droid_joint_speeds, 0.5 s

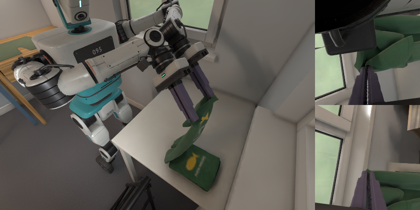R joints 104 10 -86 80 -130 96 162, 655 -68 1165, 74 -27 -61, -64 0 -77, 5. L joints 115 27 -100 93 68 -60 -20, 656 61 1166, 76 -18 -63, -63 1 -77, 4. Torso joints 376. Base. Camera 734 -354 1507, -41 57 -72, 82 58 -1

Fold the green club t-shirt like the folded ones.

[-0.11, -0.06, -0.08, -0.20, -0.13, -0.19, -0.01, 1.00, -0.16, -0.06, -0.05, -0.16, -0.19, 0.17, 0.01, 1.00, 0.000, 0.000, 0.000, 0.000]
